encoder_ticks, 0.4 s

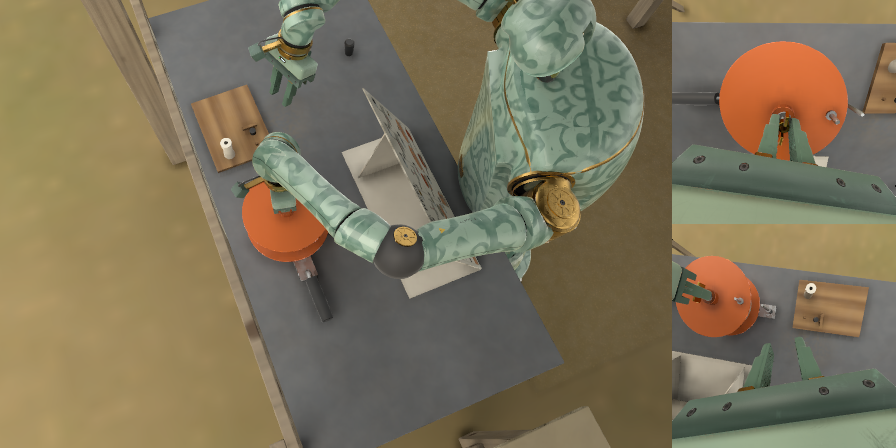R joints 114 20 -89 76 -111 95 -17, 599 -46 252, 24 24 -94, 71 -70 0, 31. L joints 115 26 -108 74 -105 101 26, 584 170 158, 0 1 -100, 20 -98 -1, 15. Torso joints 292. Base. Camera 478 647 1276, -1 -36 -93, -100 -3 2
3342,2274,1034,2916,785,3129,1859,31,3357,2341,814,2894,858,3192,2341,15,292,0,0,2048

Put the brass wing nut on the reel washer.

3342,2274,1034,2916,785,3129,1860,31,3347,2344,814,2902,854,3181,2351,0,292,0,0,2048
